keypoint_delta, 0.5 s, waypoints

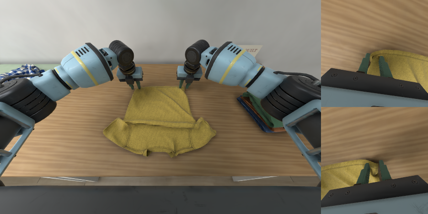R 131 398 462, -5 98 21, 100 5 0, 28. L -136 396 452, 5 98 21, 100 -5 0, 27. Base. Head 0 52. Camera 1226, 0 79 62, 100 0 0

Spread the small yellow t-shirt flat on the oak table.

R499513501506500500497498501 L500511500501499500501500500 E501500
